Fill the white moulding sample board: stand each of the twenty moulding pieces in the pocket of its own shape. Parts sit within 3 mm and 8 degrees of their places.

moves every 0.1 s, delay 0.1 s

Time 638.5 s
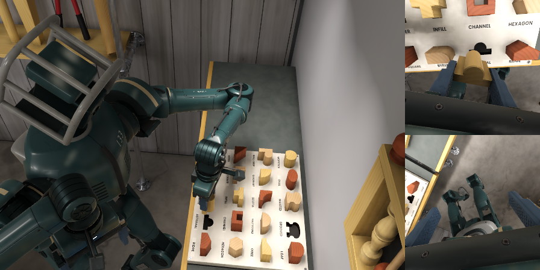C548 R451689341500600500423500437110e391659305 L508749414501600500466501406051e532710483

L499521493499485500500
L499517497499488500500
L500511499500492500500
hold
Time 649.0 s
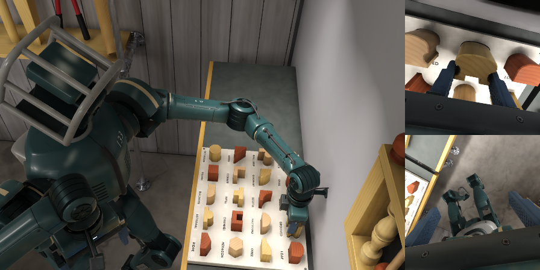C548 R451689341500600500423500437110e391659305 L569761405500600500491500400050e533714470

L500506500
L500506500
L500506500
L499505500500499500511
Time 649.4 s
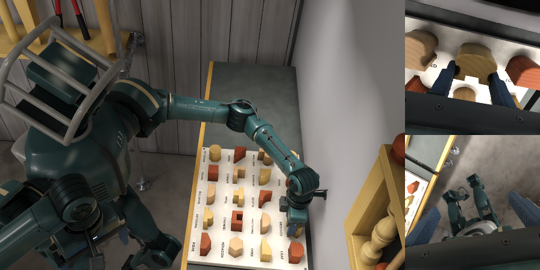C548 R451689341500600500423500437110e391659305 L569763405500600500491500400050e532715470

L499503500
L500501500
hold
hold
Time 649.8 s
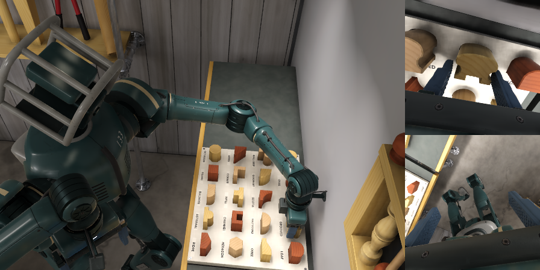C548 R451689341500600500423500437110e391659305 L569765405500600500491500400061e532715470

L500500500
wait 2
L499481500
L496461501
L490450502
L483450504e502477508
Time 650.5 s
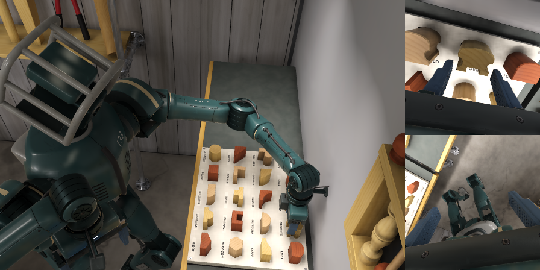C548 R451689341499600500423500437110e391659305 L568757405500600500491500400061e533712470

L471456506e501476514
L460466508500500500529e500477519
L454480509e498484522
L453492509e496485522
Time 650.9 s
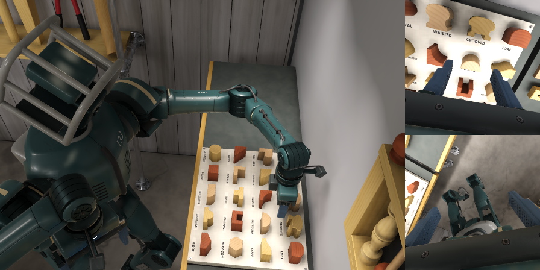C548 R451689341499600500423500437110e391659305 L557738408501600500491500400064e533703476

L462500507e497490516
L474501506
L487501502
hold
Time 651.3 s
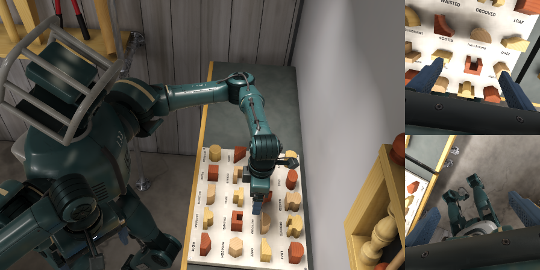C548 R451689341500600500423500437110e391659305 L541736411501600500491500400090e532699484

hold
L500500500
hold
hold
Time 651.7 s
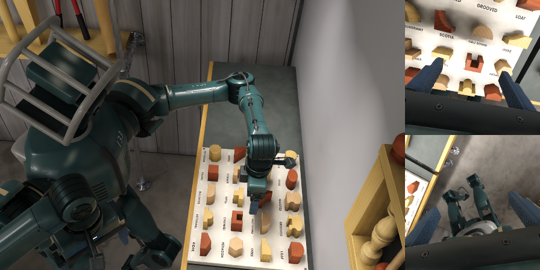C548 R451689341500600500423500437110e391659305 L540736411501600500491500400090e532699484

hold
hold
hold
hold
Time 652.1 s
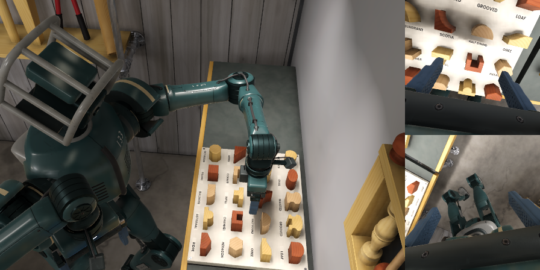C548 R451689341500600500423500437110e391659305 L540736411500600500491500400090e532699484

done
